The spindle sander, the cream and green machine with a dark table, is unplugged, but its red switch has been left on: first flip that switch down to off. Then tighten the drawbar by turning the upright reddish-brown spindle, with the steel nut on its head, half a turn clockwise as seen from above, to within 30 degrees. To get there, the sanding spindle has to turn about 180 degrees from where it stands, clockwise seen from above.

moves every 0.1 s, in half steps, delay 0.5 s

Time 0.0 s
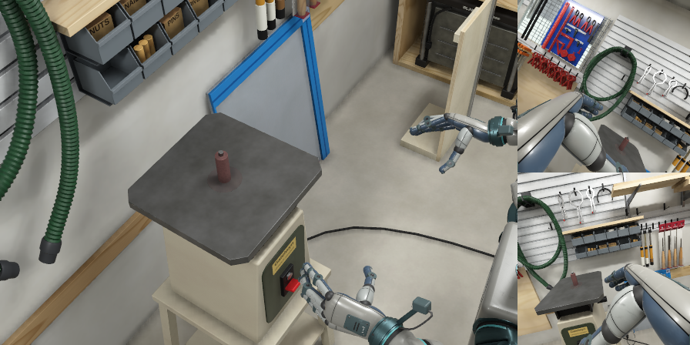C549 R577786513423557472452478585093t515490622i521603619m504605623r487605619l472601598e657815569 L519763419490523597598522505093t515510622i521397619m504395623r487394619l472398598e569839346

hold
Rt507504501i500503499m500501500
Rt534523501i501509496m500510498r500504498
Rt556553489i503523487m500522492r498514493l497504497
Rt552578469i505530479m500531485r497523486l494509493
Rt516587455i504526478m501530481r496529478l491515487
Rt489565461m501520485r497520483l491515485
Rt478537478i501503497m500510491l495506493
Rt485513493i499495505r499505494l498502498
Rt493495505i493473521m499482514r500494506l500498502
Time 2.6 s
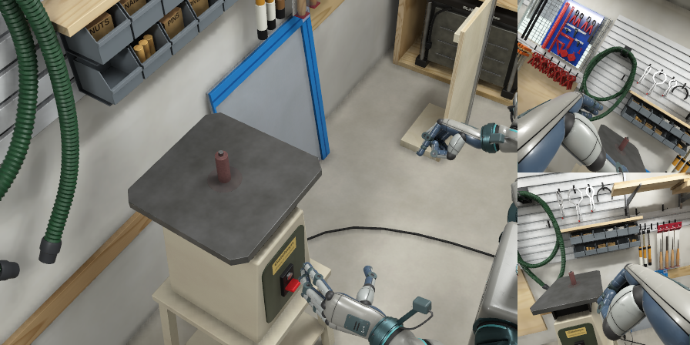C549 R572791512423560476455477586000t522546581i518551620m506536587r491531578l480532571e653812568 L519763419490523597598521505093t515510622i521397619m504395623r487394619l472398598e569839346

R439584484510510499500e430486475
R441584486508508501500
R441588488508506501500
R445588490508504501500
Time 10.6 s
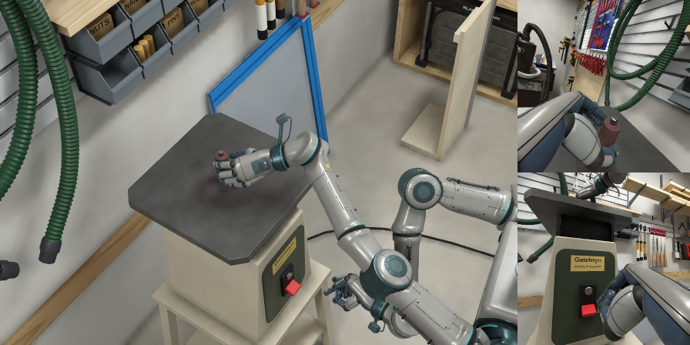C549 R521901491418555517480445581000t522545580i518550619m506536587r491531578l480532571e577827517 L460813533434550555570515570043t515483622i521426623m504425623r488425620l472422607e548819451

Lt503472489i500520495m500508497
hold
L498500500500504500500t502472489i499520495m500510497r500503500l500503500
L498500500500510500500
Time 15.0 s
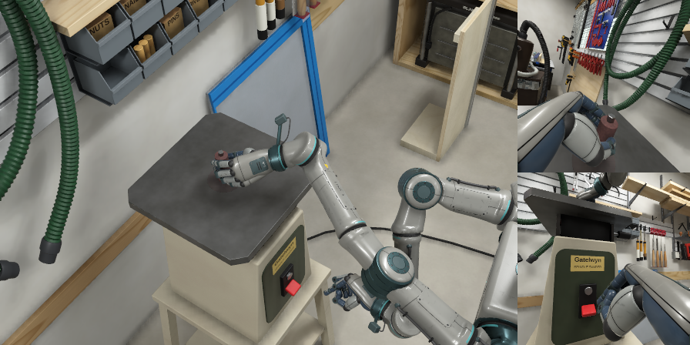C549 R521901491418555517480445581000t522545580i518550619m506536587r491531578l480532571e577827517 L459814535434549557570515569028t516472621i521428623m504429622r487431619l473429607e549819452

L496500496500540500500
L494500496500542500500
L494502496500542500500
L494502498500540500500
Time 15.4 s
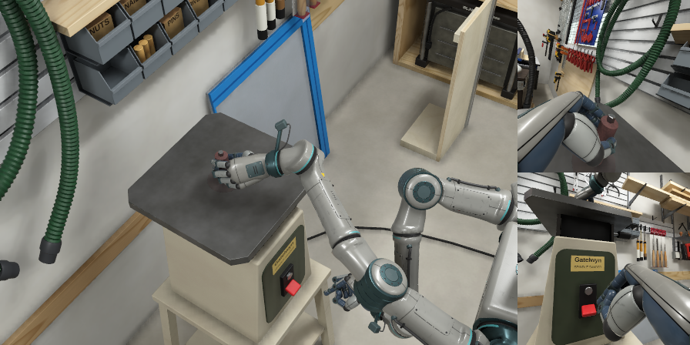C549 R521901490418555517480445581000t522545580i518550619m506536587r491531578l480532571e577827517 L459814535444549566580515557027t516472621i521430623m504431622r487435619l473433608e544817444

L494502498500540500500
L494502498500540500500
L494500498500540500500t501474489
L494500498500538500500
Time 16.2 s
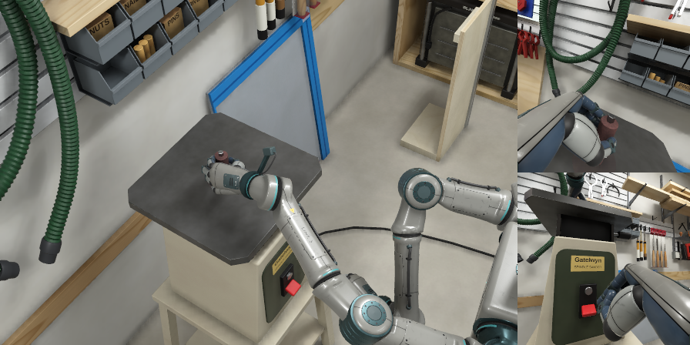C549 R521901490418555517480445581000t522545580i518550619m506536587r491531578l480532571e577827517 L458814534490550586599515503027t517472621i521430623m504431622r487435619l473433608e535822426

L498502500500502502500t500503500i500497500m500497500r500496500l500496500
L500500500500492500500t500500499i500499500m500499500r500499500l500498500
L502500500500480500500t500502500i500498500m500497500r500497500l500497500e488502465
L504498502502470500500t500508500i500494500m500494500r500490500l500493500
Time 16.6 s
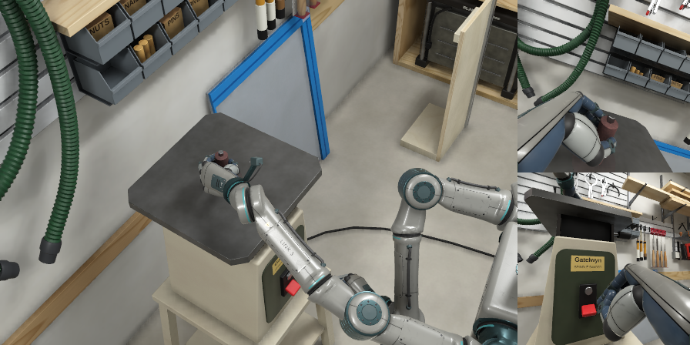C549 R521901490418555517480445581000t522545580i518550619m506536587r491531578l480532571e577827517 L458814534513549586596514478027t516472621i521430623m504431623r487435619l473433608e535827431

L506500500502466500500t499511500m500493500r500487500l501491499
L508500501500464500500t499508500i500496500r500491500l500491499
L506500502500462498500i500497500m500496500r500495500l500493499
L506500502500460498500i500499500m500499500r500499500l499497499
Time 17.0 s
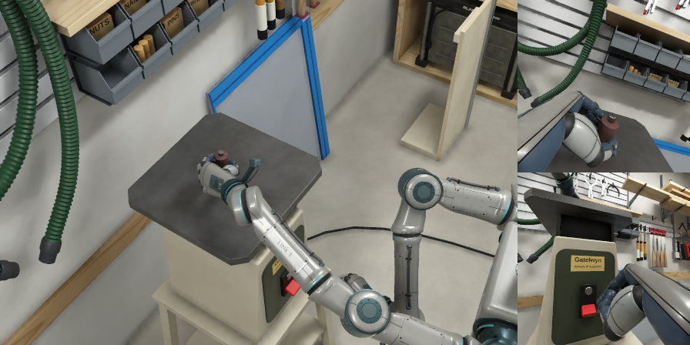C549 R521901490418555517480445581000t522545580i518550619m506536587r491531578l480532571e577827517 L458814534512550586597515478032t517475621i521427623m504429623r487433619l473430608e536827433

L504500502500460500500t500497500i500503500m500501500e514480521
L504498504500460500500i500503500m500503500r500503500l500503501
L506498506500462500500
L506500506500462500500t500498500i500502500m500501500r500506500l500505501
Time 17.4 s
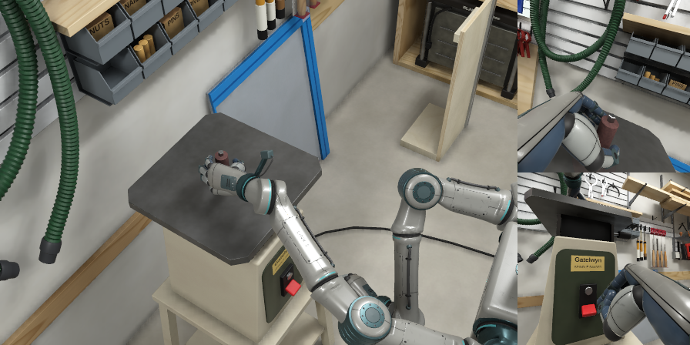C549 R521901490418555517480445581000t522545580i518550619m506536587r491531578l480532571e577827517 L458814534489550586599515504048t516485621i521422623m504422623r487421620l473421607e535823425

L506500504502462500500t500489498i500507499m500503499r500504500
L504500504500460498500t499498500i500504500m500505500r500506500l500505501
L502502504500462498500t499498500i500503500
L504502506500466500500t500504502i500507501m500508501r500506500l500508500
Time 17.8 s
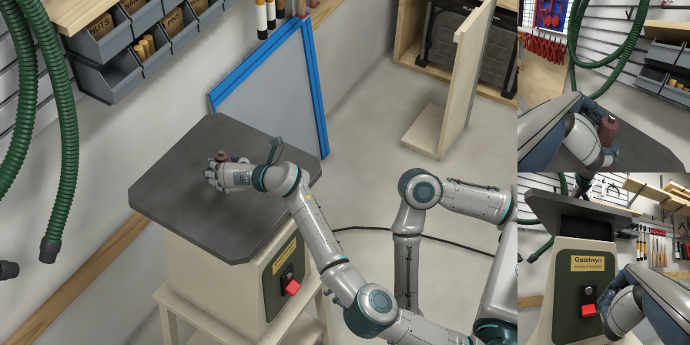C549 R521901490418555517480445581000t522545580i518550619m506536587r491531578l480532571e577827517 L458814534464550579593515533045t516483621i521423623m504423623r487421620l472420607e538817429

L502502504500474500500t501495500i500501500m501500500r500503500l500503500
L502502502500484498500t501484497i500506499m500502499r500502500l500502500
Lt502474491i499512497m500503498
L502502500500498500500t502474490i499515496m500506498
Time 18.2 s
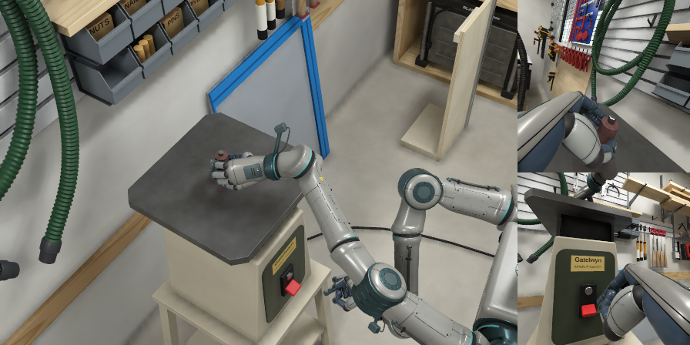C549 R521901490418555517480445581000t522545580i518550619m506536587r491531578l480532571e577827517 L459814534443549566580515558035t515477621i521428623m504427622r487427620l472425608e543816440

Lt502473490i499518495m500508498r500502500l500502500
L500500498t502475491i499520495m501509498r500504500l500504500
Lt502475490
Lt502474490i500518496
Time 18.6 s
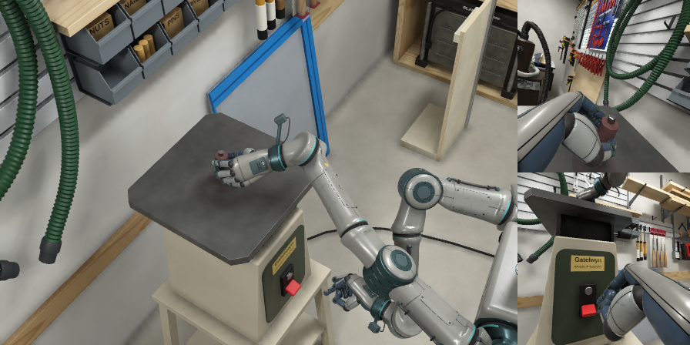C549 R521901491418555517480445581000t522545580i518550619m506536587r491531578l480532571e577827517 L459814535433549556570515570029t516474621i521429623m504430622r487431620l472430608e550818453

hold
L500500498500504500500
L498500498500510500500
L498500498500520500500e469492452
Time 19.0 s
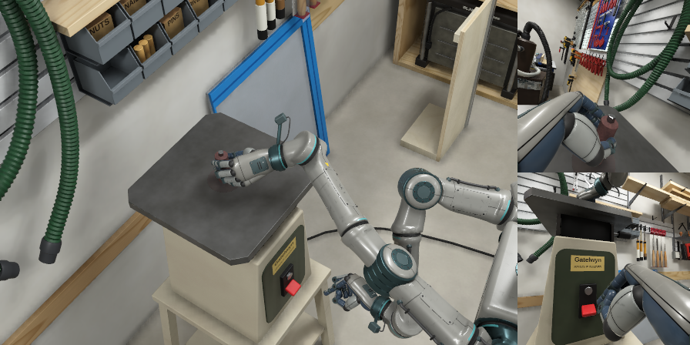C549 R521901491418555517480445581000t522545580i518550619m506536587r491531578l480532571e577827517 L459814535433549556569515571027t516472621i520430623m504431622r487434620l472432608e551818454

L496500496500526500500
L496500496500532500500
L496500496500534500500
L496500496500536500500
L496500498500536500500t500474489
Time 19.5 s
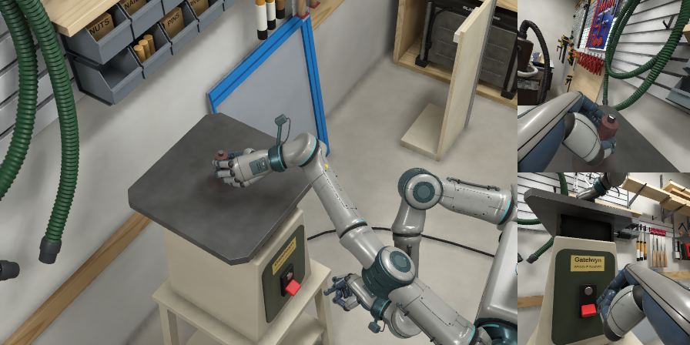C549 R521901491418555517480445581000t522545580i518550619m506536587r491531578l480532571e577827517 L459814535434549557571515569027t517472621i521430623m505431622r487435620l473433608e549817451

L496500498500536500500
L496500498500536500500
L496502498500536500500e480522469
L496502498500536500500
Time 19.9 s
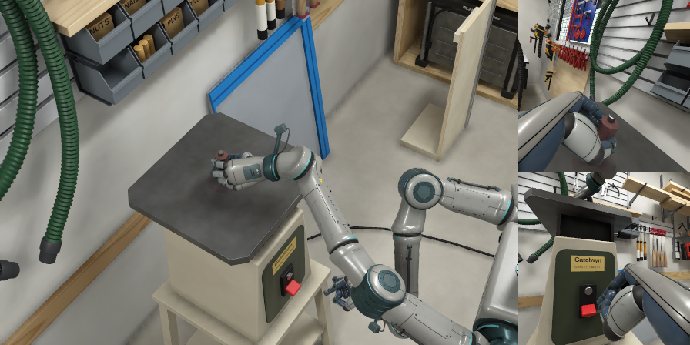C549 R521901490418555517480445581000t522545580i518550619m506536587r491531578l480532571e577827517 L459814535449549571585515551027t517472621i521430623m505431622r487435620l473433608e542816438

L494500498500536502500
L494500500500536502500
L494500500500534500500
L494500500500534500500
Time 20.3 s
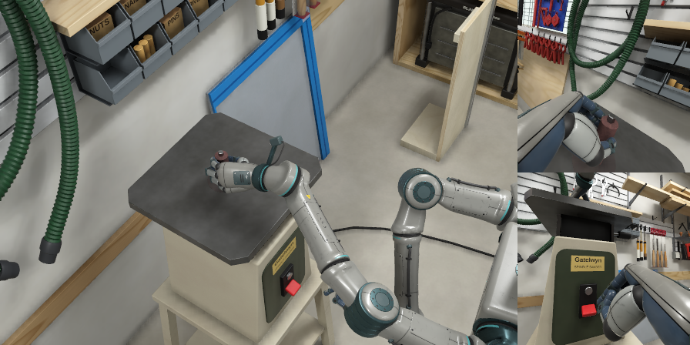C549 R521901490418555517480445581000t522545580i518550619m506536587r491531578l480532571e577827517 L459814534470550581595514526027t516472621i521430623m505431622r487435620l473433608e538817428

L494500500500532502500
L494500500500530502500
L496500500500522502500
L498502500500514502500
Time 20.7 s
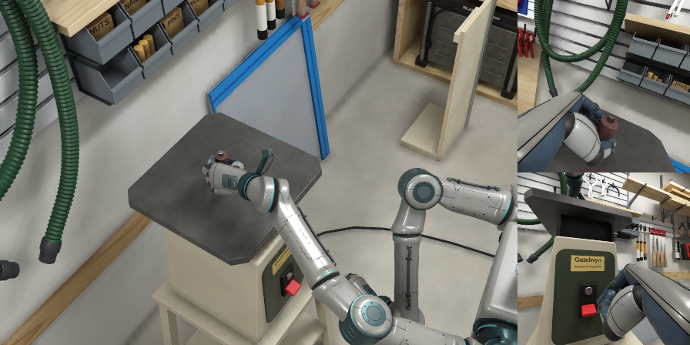C549 R521901490418555517480445581000t522545580i518550619m506536587r491531578l480532571e577827517 L458814534493550587599514500027t516472621i521430623m505431623r487435620l473433608e535822425

L500502500
hold
hold
Lt500480493i499514497m500507498
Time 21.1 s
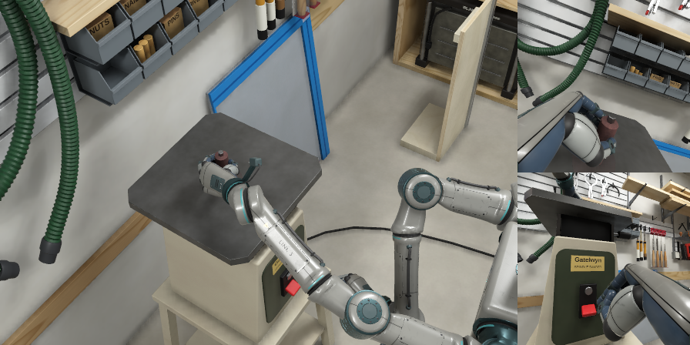C549 R521901490418555517480445581000t522545580i518550619m506536587r491531578l480532571e577827517 L458814534514549586596514476027t516473621i521430623m505431622r487435620l473433608e536826434

L500500498t500493498i500505499m500502499
L498496494t500501500i500499500m500499500r500499500l500499500
L495494486t500503500i500497500m500497500r500496500l500496500
L494484474t500505500i500496500m500495500r500494500l500494500
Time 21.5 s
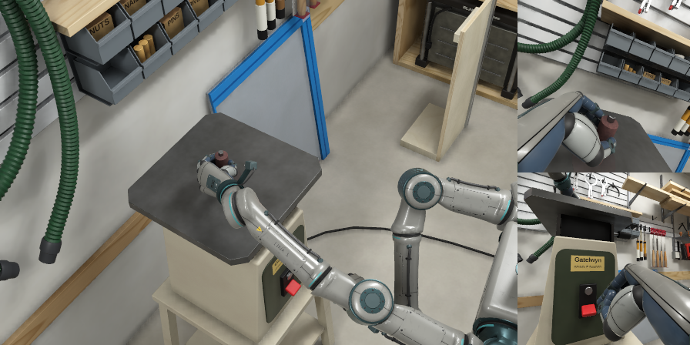C549 R521901491418555517480445581000t522545580i518550619m506536587r491531578l480532571e577827517 L458814534520549585594514470027t516472621i521430623m505431623r487435620l473433608e538826438

L491476461t499518500i500484500m500484500r500481500l500484498
L491466451t499528500i500475497m500474500r500476501l499477495
L488460443t499530500i500474495m500472500r500470500l498475492
L488458443t500521500l500483494
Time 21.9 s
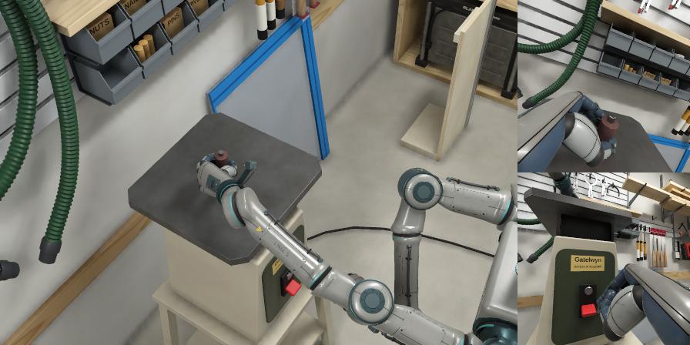C549 R521901491418555517480445581000t522545580i518550619m506536587r491531578l480532571e577827517 L458814534520550585594515470029t516473621i521428623m504430623r487435620l473433608e538825438

L488460447t500510500l501491496
L491470457r500495499l500495497e520466525
L496480472r500496499l500497498e517478519
L499490488
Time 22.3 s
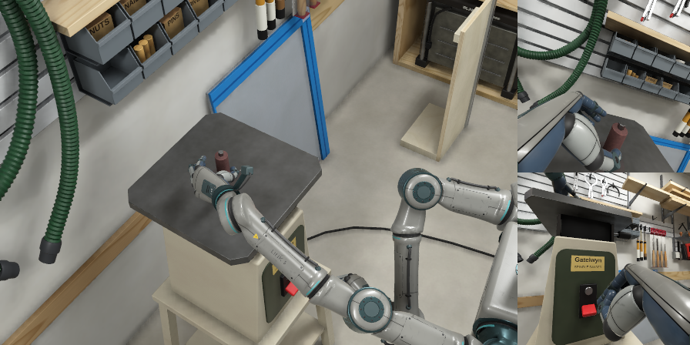C549 R521901490418555517480445581000t522545580i518550619m506536587r491531578l480532571e577827517 L456809526519549585594515470061t516490622i521413623m504414623r487418620l472418606e536824433

L500498496
hold
Ll500501501
hold
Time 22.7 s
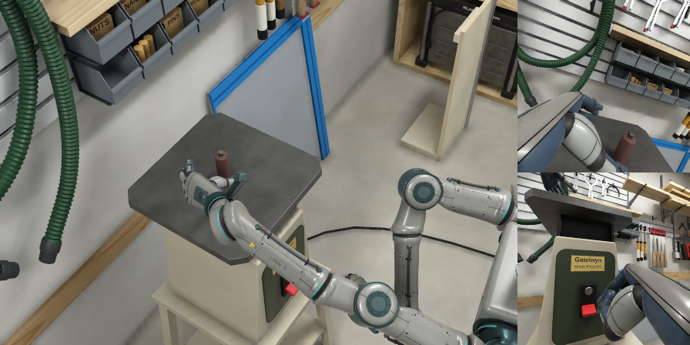C549 R521901490418555517480445581000t522545580i518550619m506536587r491531578l480532571e577827517 L454801515519549585594515470093t515510622i521396619m504396623r487397620l472400599e539818433

Ll500500501
Ll500499500
hold
hold
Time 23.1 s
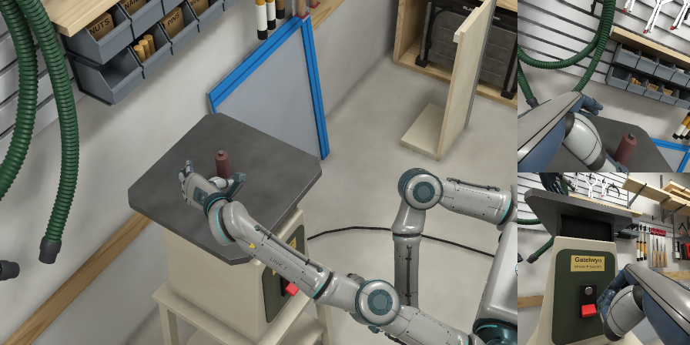C549 R521901490418555517480445581000t522545580i518550619m506536587r491531578l480532571e577827517 L454800513519549585594515470093t515510622i521396619m504395623r487394619l472398598e540817434

hold
hold
hold
hold
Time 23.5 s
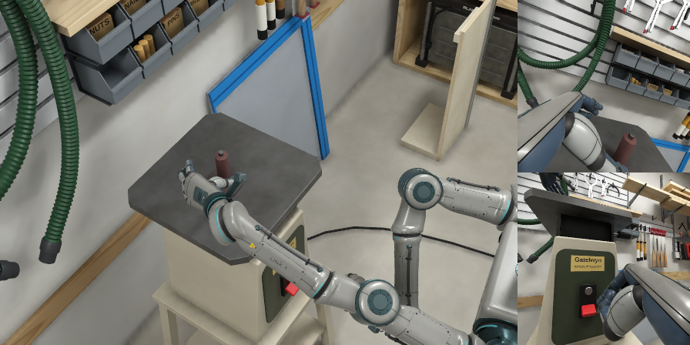C549 R521901490418555517480445581000t522545580i518550619m506536587r491531578l480532571e577827517 L454800513519549585594515470093t515510622i521396619m504395623r487394619l472399599e540817434

hold
hold
hold
hold
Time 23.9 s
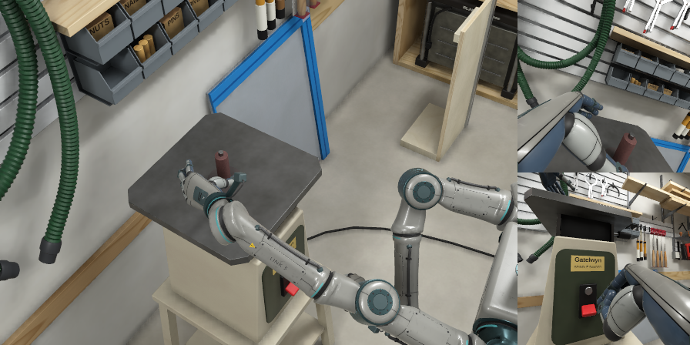C549 R521901490418555517480445581000t522545580i518550619m506536587r491531578l480532571e577827517 L454800513519549585594515470093t515510622i521396619m504395623r487394619l472398598e540817434

done
